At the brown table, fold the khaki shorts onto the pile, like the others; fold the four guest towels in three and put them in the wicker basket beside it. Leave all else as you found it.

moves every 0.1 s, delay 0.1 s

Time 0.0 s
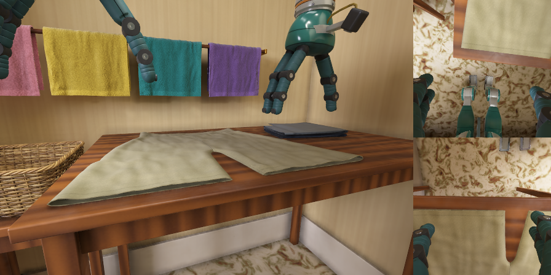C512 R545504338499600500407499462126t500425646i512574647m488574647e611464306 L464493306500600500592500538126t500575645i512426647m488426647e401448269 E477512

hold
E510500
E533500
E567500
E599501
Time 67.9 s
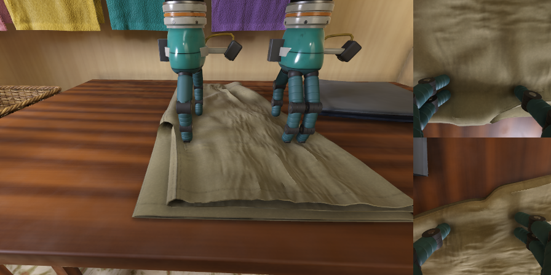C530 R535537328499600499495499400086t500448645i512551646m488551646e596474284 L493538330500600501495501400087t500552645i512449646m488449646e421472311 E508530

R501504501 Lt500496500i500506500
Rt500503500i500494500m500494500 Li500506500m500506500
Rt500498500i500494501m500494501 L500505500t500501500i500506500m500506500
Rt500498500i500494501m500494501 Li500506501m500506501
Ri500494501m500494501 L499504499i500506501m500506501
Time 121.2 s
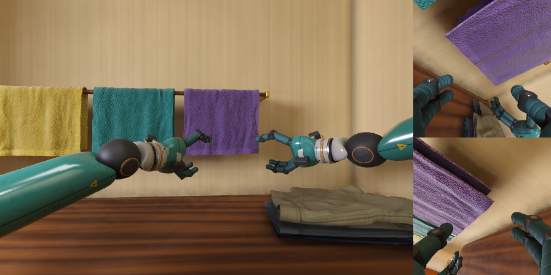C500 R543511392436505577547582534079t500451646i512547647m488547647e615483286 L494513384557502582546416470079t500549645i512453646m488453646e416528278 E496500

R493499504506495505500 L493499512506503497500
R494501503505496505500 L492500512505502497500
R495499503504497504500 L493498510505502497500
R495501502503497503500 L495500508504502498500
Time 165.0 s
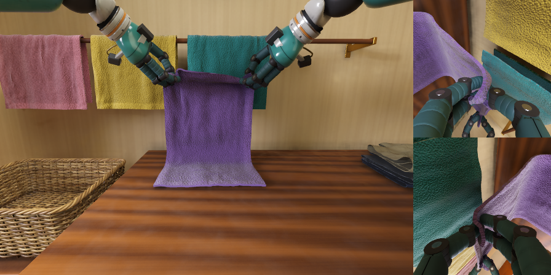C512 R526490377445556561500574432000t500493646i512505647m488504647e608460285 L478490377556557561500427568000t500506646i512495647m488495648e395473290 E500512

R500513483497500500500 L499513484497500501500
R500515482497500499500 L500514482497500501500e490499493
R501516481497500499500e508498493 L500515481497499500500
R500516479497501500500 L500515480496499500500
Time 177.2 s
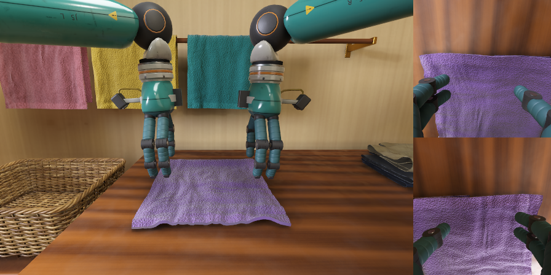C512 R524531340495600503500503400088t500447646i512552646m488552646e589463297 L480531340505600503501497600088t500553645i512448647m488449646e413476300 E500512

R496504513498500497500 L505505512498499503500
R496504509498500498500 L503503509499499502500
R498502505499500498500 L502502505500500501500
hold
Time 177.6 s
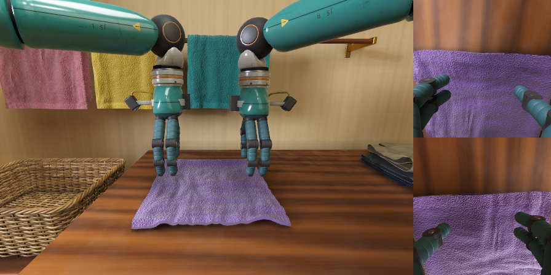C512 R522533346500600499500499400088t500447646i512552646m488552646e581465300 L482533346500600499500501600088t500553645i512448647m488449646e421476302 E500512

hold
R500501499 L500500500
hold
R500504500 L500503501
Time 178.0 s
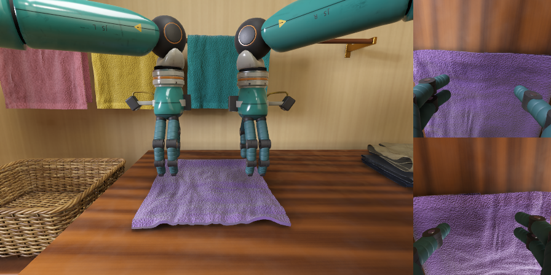C512 R522533346500600500500500400088t500447646i512552646m488552646e580465300 L482534346500600500500500600088t500553645i512448647m488449646e422476302 E500512

R500507500 L500507500
R500510500501500500500 L500510500
R500511500 L499511500
R500513500 L499512500
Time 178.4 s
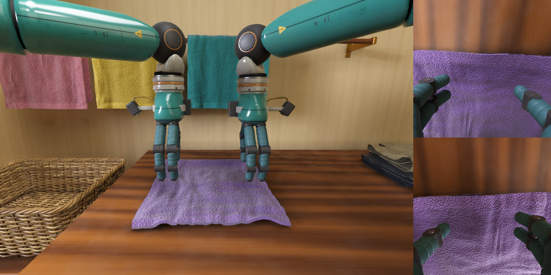C512 R522537346500600500500500400088t500447646i512552646m488552646e580466300 L482537346500600500500500600088t500553645i512448647m488449646e422477302 E500512

R499514500 L499513500501500500500
R499513500501500501500 L500513500
R500511500 L500511500
R500510500 L500509500
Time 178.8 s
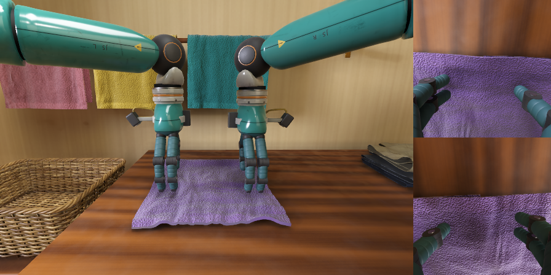C512 R522542346500600501500501400088t500447646i512552646m488552646e580469300 L482542346500600501500499600088t500553645i512448647m488449646e422480302 E500512

R500508500 L499508500
R500504500
Rt500499500i500499500m500499500
R500501500t500503500i500496500m500496500
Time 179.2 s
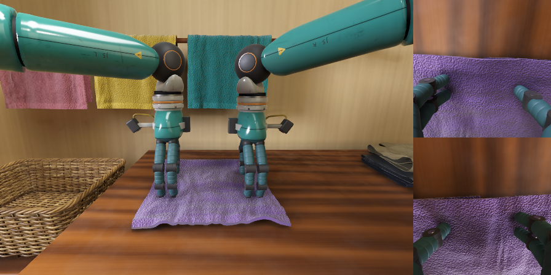C512 R522544346499600501500501400088t500447646i512552646m488552646e580471300 L482544346500600501500499600088t500553645i512448647m488449646e422482302 E500512

Rt500507500i500493500m500493500
Rt500506500
R500502500 L500502500
R500503500 L500503500
Rt500501500 L500504500
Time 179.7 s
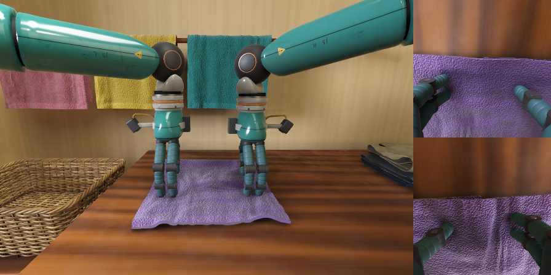C512 R522545346499600501500501400078t500451645i512547646m488546646e580471300 L481544346500600501500499600088t500553645i512448647m488449646e422482302 E500512

R500503500 L500504500i500502500m500503500
L500505500t500496501i500505501m500506501
R500504500 Lt500493501i500507501m500507501
Ri500498500m500498500 Lt500494500i500506500m500506500
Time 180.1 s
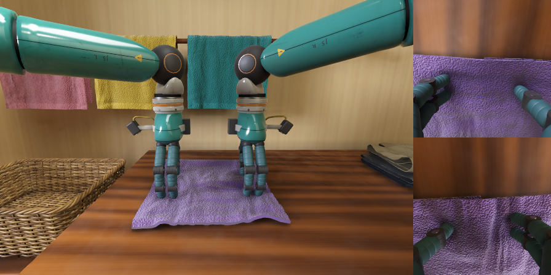C512 R522545346499600502500502400078t500452645i512546646m488546646e580471300 L482546346500600501500499600086t500553645i512449646m488450646e422482302 E500512

Lt500496500m500504500
Lt500499500
Lt500499500
Rt500503500i500497500m500497500 Lt500496500i500504500m500504500
Rt500512500i500490500m500491500 Lt500487500i500511500m500511500
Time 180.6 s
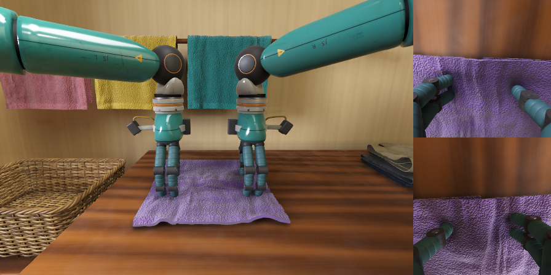C512 R522545346499600501500501400077t500451645i512546646m488545646e580471300 L482546346500600501500499600079t500549645i512453646m488454647e422482302 E500512

Rt500522498i500483499m500483499 Lt500477498i500518499m500518499
Rt500529495i500477497m500478497 Lt500471495i500522497m500522497
Rt500527493i500478496m500477496 L499505500500500501500t500473493i500523496m500523495
Rt500523494i500479496m500479496 L499504500t500477493i500521495m500522495
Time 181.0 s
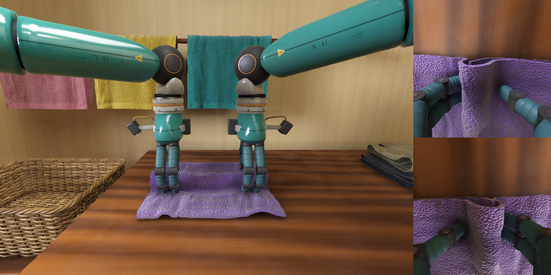C512 R522545346499600502500502400037t500474643i512528644m488528645e580471300 L482546347500600501500499600037t500526643i512472645m488473645e422482302 E500512

Rt500517496i500483497m500483497 L500502500500500500500t500483495i500518496m500518496
R500502500t500512497i500486497m500486497 L500502500t500488497i500514497m500514497
Rt500510498i500488498m500488498 Lt500490498i500511498m500511498
R501503501t500510497i500488498m500488497 L500503501t500490497i500511498m500512497
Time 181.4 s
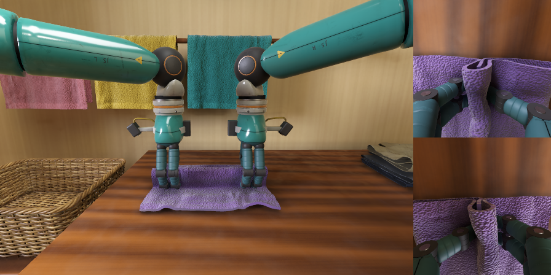C512 R521546346499600501500501400006t500490639i512512642m488513642e580471300 L482547346500600501500499600005t500510639i512488642m488488642e422483302 E500512

Rt500511496i500488497m500487497 Lt500489496i500511497
R501504501t500513495i500487496m500486496 L499504501t500488496i500512497m500514496
Ri500487495m500486495 Lt500488495i500512496
Rt500514494i500486495m500486495 Lt500487495i500513496m500514495
Rt500515493m500485494 Lt500486494i500514495m500515494
hold
Lt500485493m500516494
R501504501i500486494 L499504501i500514494
hold
Li500515494
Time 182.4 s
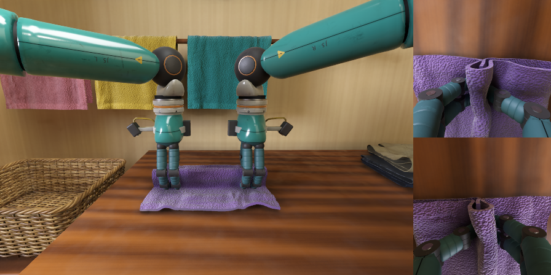C512 R521546346499600501500501400004t500490641i512511644m488511644e580471300 L482546346500600501500499600004t500510641i512490644m488489645e422483302 E500512

hold
Lm500516493
R501503502 Lt500484493
L499504501
R500504501
Lt500484492m500517493
Li500516493
R501504501 L499504501
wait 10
R500500501 L499500501
R500496502501500499500 L500496501
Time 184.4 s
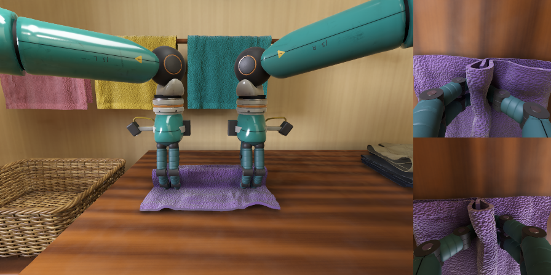C512 R521545346499600501500501400004t500490641i512511644m488511644e580471300 L482546346500600501500499600004t500510642i512490645m488489645e422482302 E500512

R500491502 L500491502t500483492
R501486501m500485494 L500486501501500500500
R501483500t500516493i500486494 L500483500m500517492
R500483500501500500500 L500482500501500500500i500516493m500518492
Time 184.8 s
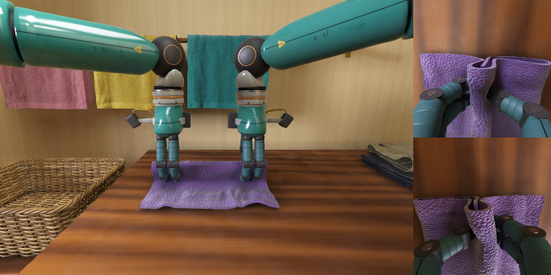C512 R522541346500600502500502400004t500490642i512511644m488511645e580469300 L482541347500600502500498600003t500510642i512490645m488489646e421480302 E500512

R499482501t500516492i500485494m500484493 L500480501t500483491
R499481501501500500500t500517492 L500480501501500500500
R500481501m500483493 L500480501502500500500
R500481501501500500500i500484493 L500480501
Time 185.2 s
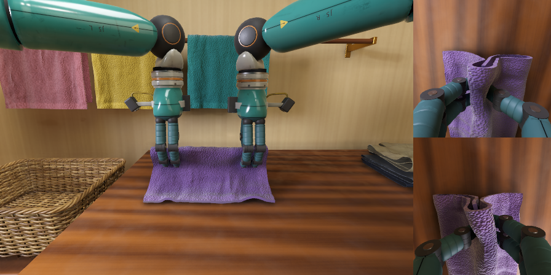C512 R521533347500600504500504400004t500490642i512511645m488511645e581465300 L482533347500600504500496600003t500510642i512490645m488490646e421476302 E500512

R500481502502500500500t500517491 L500481501501500501500
R500482502502500500500 L500482501501500501500
R500483502502500500500t500518491m500483492 L500483502502500500500
R499485503502500500500i500484493 L500484503503500500500
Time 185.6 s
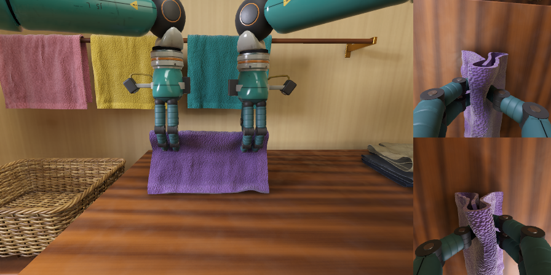C512 R522525348500600507500507400004t500490643i512510645m488511645e582461299 L482524348499600506500494600003t500510642i512490645m488490646e421472302 E500512

R499485506503500500500 L499484507504500500500
R499484510505500500500 L499484510505500500500
R499484514507500500500 L498485513506500500500t500482491
R498485516508500500500 L498485515507500500500
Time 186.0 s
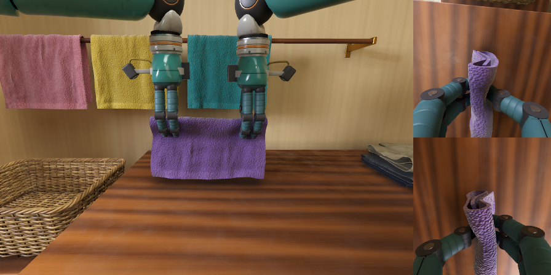C512 R521518351500599513500513401004t500490643i512510645m488511645e581457299 L481517351500599512500488599003t500510642i512490645m488490646e420468302 E500512

R498486516507500500500 L498486516507500500500
R499488515507500499500 L498488516507500500500i500516493
R499490513506500500500m500483492 L499490514506500500500
R499492510505500500500i500484493 L499493510505500500500m500518492
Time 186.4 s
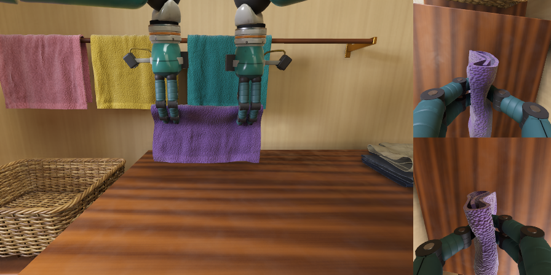C512 R521512358501597523500523403004t500489643i512510645m488511645e580455299 L481512358500597523500477597003t500510643i512491645m488490646e421465302 E500512

R499496505 L500496505
Rt500519490
Li500516492
R500500500 Lt500481490
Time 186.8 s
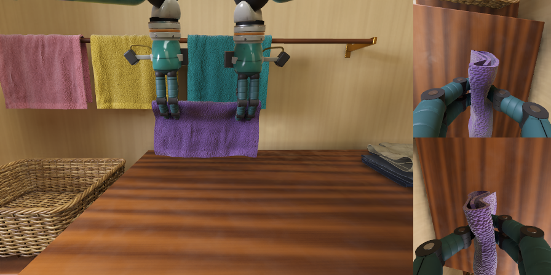C512 R520510360501597526500526403004t500489643i512510645m488510645e579454299 L481510360500597526500474597003t500510643i512491645m488490646e421464302 E500512

hold
R500500500
hold
hold
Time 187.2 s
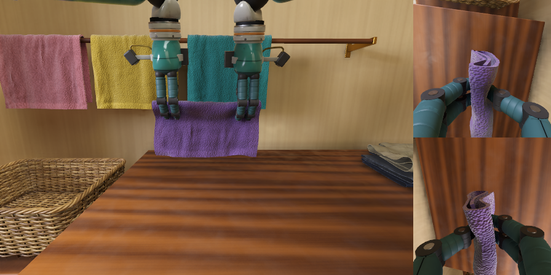C512 R520510360501597526500526403004t500489643i512510645m488510645e579454299 L481510360500597526500474597003t500510643i512491645m488490646e421464302 E500512

hold
hold
hold
B500502500
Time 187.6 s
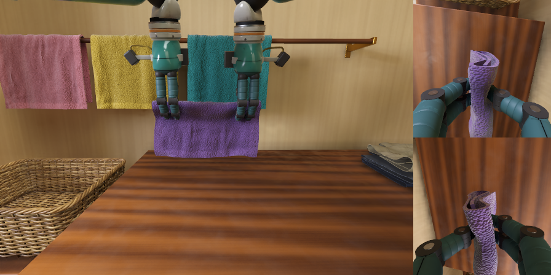C512 R520510360501597526500526403004t500489643i512510645m488510645e579454299 L481510360500597526500474597003t500510643i512491645m488490646e421464302 E500512

B500505500
L499500500 B500509500
B500513500
B499516500
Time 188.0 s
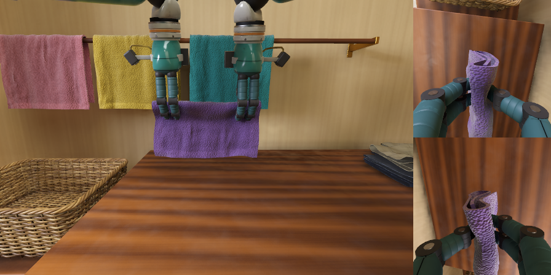C512 R520510360500597526500526403004t500489643i512510645m488510645e579454299 L481510360500597526500474597003t500510643i512491645m488490646e421464302 E500512

B499518500
B499521500
B500523500
B500526500
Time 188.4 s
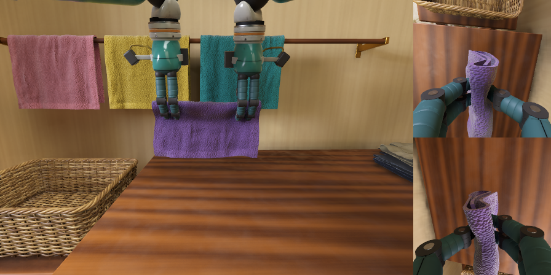C512 R520510360500597526500526403004t500489643i512510645m488510645e580454299 L480510360500597526500474597003t500510643i512491645m488490646e422464302 E500512

B499529499
B499531499
B499533500
B499534500
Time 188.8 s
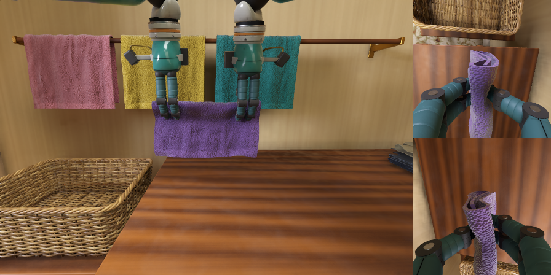C512 R520510360500597526500526403004t500489643i512510645m488510645e581454299 L480510360500597526500474597003t500510643i512491645m488490646e423464302 E500512

B499536500
B499537500
B499538500
B499539500
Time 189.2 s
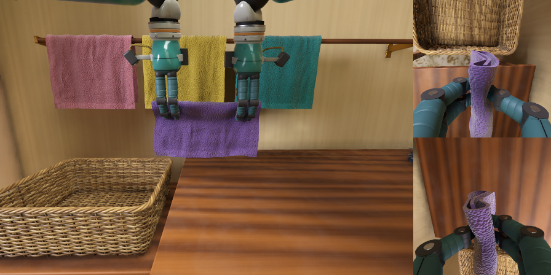C512 R520510360501597526500526403004t500489643i512510645m488510645e581454299 L481510360500597526500474597003t500510643i512491645m488490646e423464302 E500512

B499539500
B499540499
B499539499
B499539500
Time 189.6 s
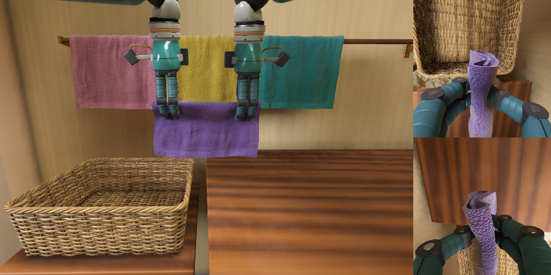C512 R520510360501597526500526403004t500489643i512510645m488510645e581454299 L481510360500597526500474597003t500510643i512491645m488490646e423464302 E500512

B498538500
B498537500
B499536500
B500535500
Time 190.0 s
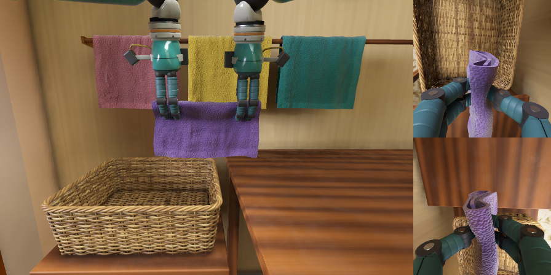C512 R520510360501597526500526403004t500489643i512510645m488510645e579454299 L481510360500597526500474597003t500510643i512491645m488490646e421464302 E500512

B499533500
B499531500
B499528499
B499526499
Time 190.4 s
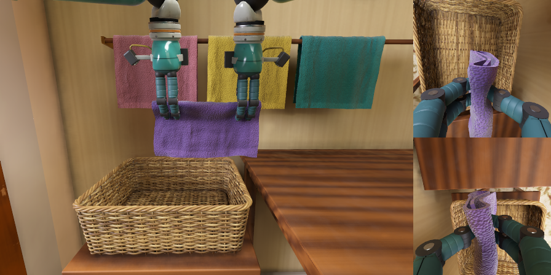C512 R520510360501597526500526403004t500489643i512510645m488510645e581454299 L481510360500597526500474597003t500510643i512491645m488490646e423464302 E500512

B499524500
B500521500
B500518500
B500516500
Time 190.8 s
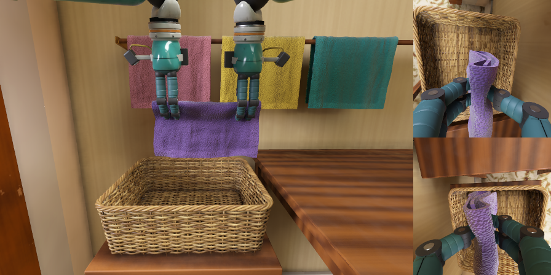C512 R520510360501597526500526403004t500489643i512510645m488510645e581454299 L481510360500597526500474597003t500510643i512491645m488490646e422464302 E500512

B499513500
B499509500
B500506500
hold
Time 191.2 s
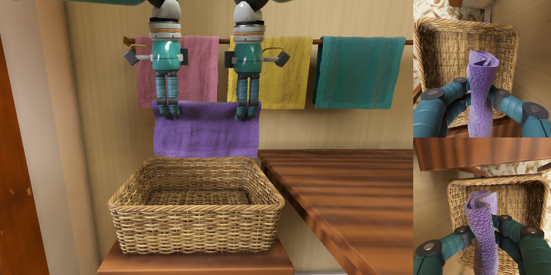C512 R520510360501597526500526403004t500489643i512510645m488510645e580454299 L481510360500597526500474597003t500510643i512491645m488490646e421464302 E500512

hold
hold
hold
hold
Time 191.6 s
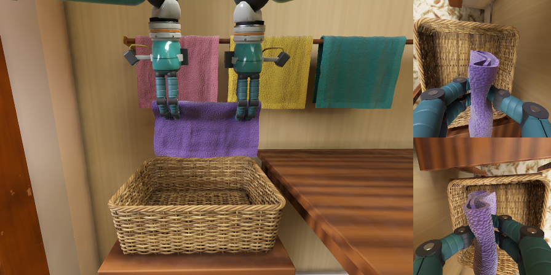C512 R520510360501597526500526403004t500489643i512510645m488510645e579454299 L480510360500597526500474597003t500510643i512491645m488490646e421464302 E500512

hold
hold
hold
E500512
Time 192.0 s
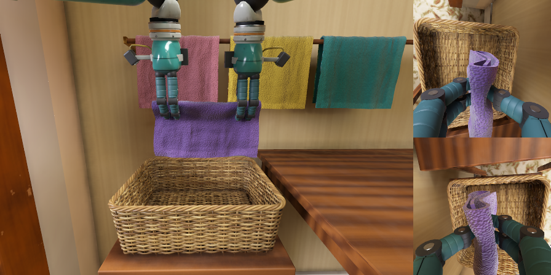C512 R520510360501597526500526403004t500489643i512510645m488510645e579454299 L481510360500597526500474597003t500510643i512491645m488490646e421464302 E500512

E500532
E500548
E500547
hold
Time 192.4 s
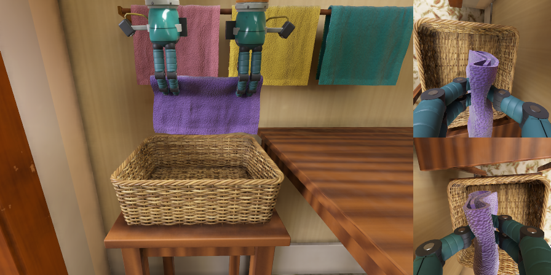C520 R520507360501597526500526403004t500489643i512510645m488510645e579451298 L481507360500597526500474597003t500510643i512491645m488490646e421461302 E500520

hold
hold
hold
hold
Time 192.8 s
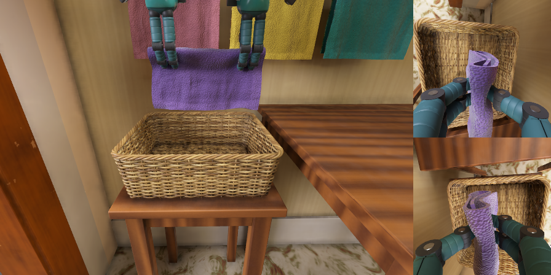C524 R520505360501597526500526403004t500489643i512510645m488510645e579449298 L481505360500597526500474597003t500510643i512491645m488490646e421459302 E500524

hold
hold
hold
hold
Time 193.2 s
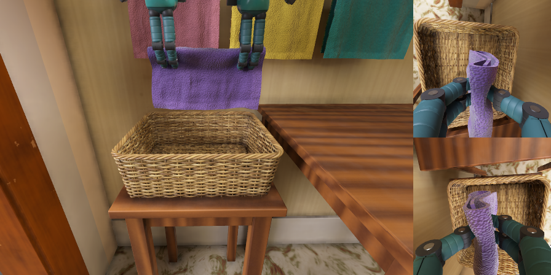C524 R520505360501597526500526403004t500489643i512510645m488510645e579449298 L481505360500597526500474597003t500510643i512491645m488490646e421459302 E500524

R499504504501500500500 L499504504501500500500
R498510508502500500500 L497509508502500500500
R497515511503500500500 L496515512503500500500
R496516514504500500500 L496516514504500500500
R496517516505500500500 L495518515505500500500
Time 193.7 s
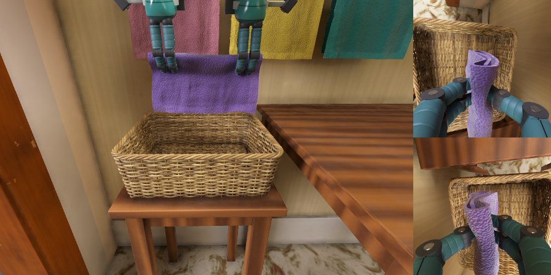C524 R520509363501596528500528404004t500489643i512510645m488510645e578451299 L480509363500596528500472596003t500510643i512491645m488490646e421461302 E500524

R495519517505500500500 L494519517505500500500
R495521517505500500500 L494521518505500500500
R495522517505500500500 L495522518505500500500
R496522517505500500500 L495522517505500500500
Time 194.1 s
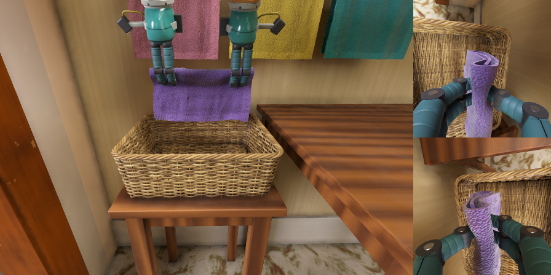C524 R518516369501594534500534406004t500489643i512510645m488510645e574456301 L478516370500594534500466594003t500511643i512491645m488490646e421466302 E500524

R497521516505500500500i500484493m500483493 L496521516505500500500
R498520514504499500500 L496521514504500500500
R499519513504500500500 L497520513503500500500
R499519511503500500500 L499519511503500500500
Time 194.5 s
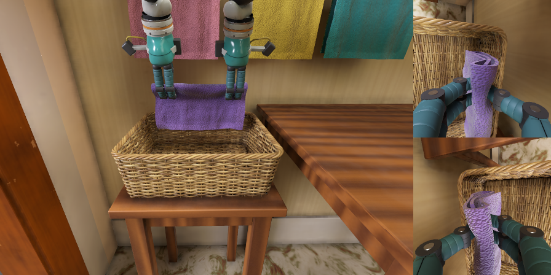C524 R516527377500591541500541409004t500489643i512509645m488510645e569462302 L476526378500591541500459591003t500511643i512491645m488491646e422471302 E500524

R500519510503500500500 L500518510503500500500
R500518509503500500500 L499518509503500500500
R500519509503500500500t500520489 L499519508503500500500
R500518508 L499518508
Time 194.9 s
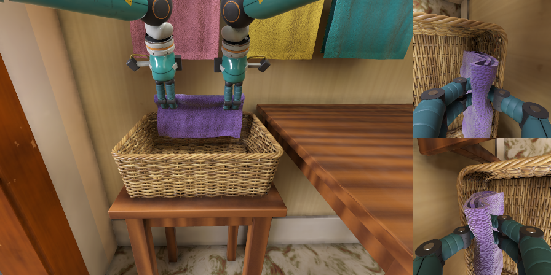C524 R516535382500590545500545410004t500489644i512509645m488510645e566468302 L476535382500590544500456590003t500511643i512491645m488491646e425476302 E500524

R501517507502500500500 L500516507502500500500i500516493
R501515504 L500515505
R501514502 L500514502
R501512499 L500512499
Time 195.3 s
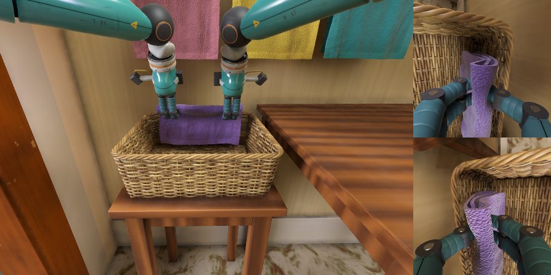C524 R516542385500589547500547411004t500489644i512509645m488510645e563473302 L476541385500589546500454589003t500511643i512491645m488491646e427480302 E500524

R500511496 L500511496
R500508493499500500500 L500509493498500500500
R500508490497500500500 L499508490
R501508489497500500500 L500508489498500500500
